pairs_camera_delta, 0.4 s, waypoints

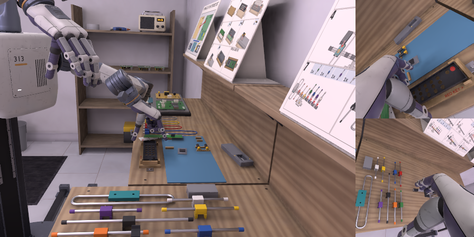R -215 -86 589, -5 96 28, 92 15 -35, 96, tips 15 -12 123, 21 106 124, 4 106 125, -13 107 122, -28 104 102. L -99 68 1035, -3 96 29, -99 1 -10, 70, tips 15 11 123, 16 -104 124, 6 -44 80, -10 -40 66, -22 -39 60. Base. Camera 1210, 5 -96 -28

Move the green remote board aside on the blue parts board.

L: position x=+0 y=-2 z=+0 grip=-11 thumb thumb_x=+0 thumb_y=-10 thumb_z=+1 index index_x=-1 index_y=+12 index_z=+1 middle middle_x=+0 middle_y=+0 middle_z=-6 ring ring_x=+0 ring_y=+0 ring_z=-1 little little_x=+0 little_y=+0 little_z=+0 | base forward=+0 left=+0 turn_left=+0.0
